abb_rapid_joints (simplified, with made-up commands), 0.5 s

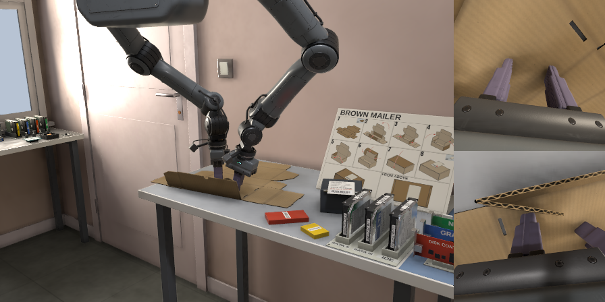R joints 43 29 -106 82 -29 -22 129, 304 -83 824, 2 28 -96, 1 96 29, 0. L joints 43 5 -96 52 -50 -29 67, 384 32 815, 1 -1 -100, 88 48 0, 50. Torso joints 670. Base. Camera -906 -747 1307, 84 48 -25, 49 -87 -3
T_ROB_R: MoveAbsJ [42.7,28.9,-106.2,82.1,-29.0,-22.3,128.6], v10, fine, tool0;
T_ROB_R: g_MoveTo 0.0;
T_ROB_L: MoveAbsJ [43.4,5.4,-95.9,52.2,-50.2,-29.0,67.1], v10, fine, tool0;
T_ROB_L: g_MoveTo 49.7;
Set_torso [669.8];
Set_base [0.0,0.0,0.0];

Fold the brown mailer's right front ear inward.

T_ROB_R: MoveAbsJ [41.2,28.7,-106.0,82.0,-27.4,-22.1,128.7], v30, fine, tool0;
T_ROB_L: MoveAbsJ [42.6,5.3,-96.7,51.2,-48.8,-28.6,66.1], v20, fine, tool0;
Set_torso [669.0];
Set_base [-0.1,-0.1,0.0];
